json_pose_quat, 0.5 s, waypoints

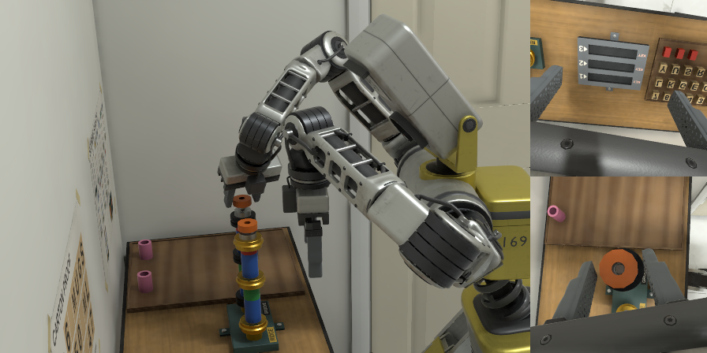R 427 -95 277, 20 -53 -83, -93 -36 0, 49. L 305 245 322, 0 0 -100, 0 100 0, 110. Base. Camera 363 1465 945, 1 -93 -37, -100 1 -5
{"right": {"position": [0.427, -0.095, 0.277], "rotation": [0.167, 0.789, -0.539, 0.243], "gripper": 0.049}, "left": {"position": [0.305, 0.245, 0.322], "rotation": [0.000, 0.000, -1.000, 0.000], "gripper": 0.110}, "base": [0.000, 0.000, 0.000]}

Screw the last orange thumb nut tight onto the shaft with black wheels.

{"right": {"rotation": [0.108, 0.869, -0.434, 0.212]}, "left": {"position": [0.306, 0.244, 0.322]}}
